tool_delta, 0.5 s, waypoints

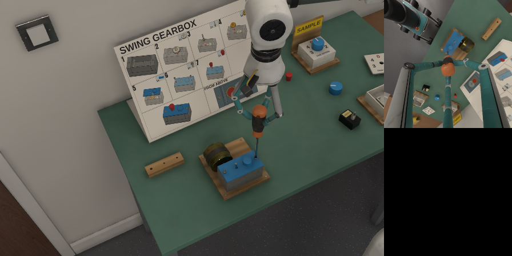R 104 812 654, 0 100 2, -48 -1 88, 25, tips 0 -21 198, 19 11 199, -11 7 197. Base. Camera 1055, -6 79 61, 100 7 0

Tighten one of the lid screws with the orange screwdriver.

R500493501501498631485t502526491i467472481m519487491 B500500500
